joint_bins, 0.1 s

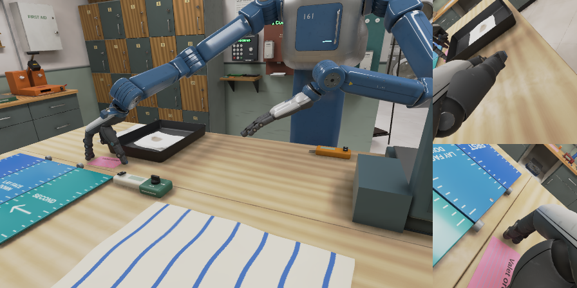R joints 51 38 -47 53 19 -85 93, 852 -642 21, 0 -2 -100, 11 -99 2, 136, tips 21 -16 175, 33 145 178, 9 149 178, -14 57 94, -30 55 85. L joints 37 29 -58 111 61 -69 -23, 554 -39 60, 0 -1 -100, -10 100 -1, 42, tips 79 -147 105, 38 -204 137, 7 -218 145, -25 -206 138, -56 -174 120. Torso joints 518. Camera 1476 151 417, -83 -42 -37, -44 90 -4

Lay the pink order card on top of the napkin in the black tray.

128 128 128 127 128 128 128 255 128 128 128 128 128 128 128 128 128 128 128 128 128 128 128 128 128 128 128 128 128 128 78 128 128 128 128 128 128 128 128 128 128 128 128 128 128 128 128
